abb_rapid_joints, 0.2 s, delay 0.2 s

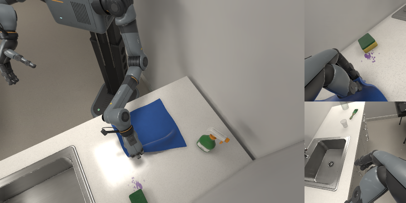R joints 45 62 -26 133 -123 90 -44, 476 -66 1264, 33 69 -65, 61 -68 -41, 96, tips 17 -13 122, 29 106 124, 6 107 125, -18 107 121. L joints 11 22 -4 85 -14 -70 59, 599 441 979, 9 9 -99, -65 -75 -12, 0, tips 16 -36 124, 24 -51 125, 6 -51 126, -13 -48 121. Torso joints 836. Camera 781 560 1890, -47 -11 -88, -28 96 3
T_ROB_R: MoveAbsJ [44.6,62.1,-26.0,132.8,-123.3,90.3,-44.1], vmax, fine, tool0;
T_ROB_R: g_MoveTo 96.0;
T_ROB_R: Set_thumb [16.8,-12.7,121.9];
T_ROB_R: Set_index [29.1,105.9,123.5];
T_ROB_R: Set_middle [5.6,107.0,124.6];
T_ROB_R: Set_ring [-18.0,106.8,121.1];
T_ROB_L: MoveAbsJ [11.3,21.7,-3.5,85.1,-14.2,-69.6,59.4], vmax, fine, tool0;
T_ROB_L: g_MoveTo 0.0;
T_ROB_L: Set_thumb [15.7,-36.0,124.0];
T_ROB_L: Set_index [23.8,-50.9,125.1];
T_ROB_L: Set_middle [5.6,-51.2,125.7];
T_ROB_L: Set_ring [-12.6,-47.8,121.0];
Set_torso [835.8];

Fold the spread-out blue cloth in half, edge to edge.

T_ROB_R: MoveAbsJ [44.6,62.2,-25.8,132.9,-123.2,90.3,-44.1], vmax, fine, tool0;
T_ROB_L: MoveAbsJ [0.9,19.3,-9.2,104.6,-26.4,-77.0,63.5], vmax, fine, tool0;
T_ROB_L: Set_thumb [22.1,-74.2,104.5];
T_ROB_L: Set_index [21.8,-27.3,113.2];
T_ROB_L: Set_middle [5.6,-38.0,118.1];
T_ROB_L: Set_ring [-12.7,-47.5,120.9];
